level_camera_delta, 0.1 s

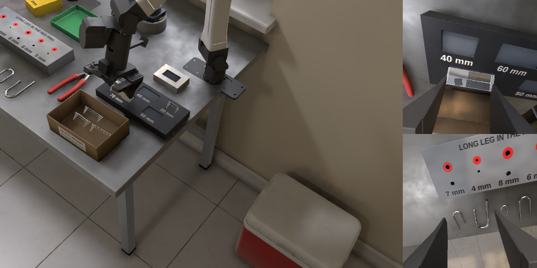R -543 784 1026, 0 100 -1, 81 -1 -59, 75. L -130 860 827, -16 96 -23, 81 -1 -58, 69. Camera 1685, 8 78 62, 99 -11 0

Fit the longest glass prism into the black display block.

R500500500 L501501501494500505498
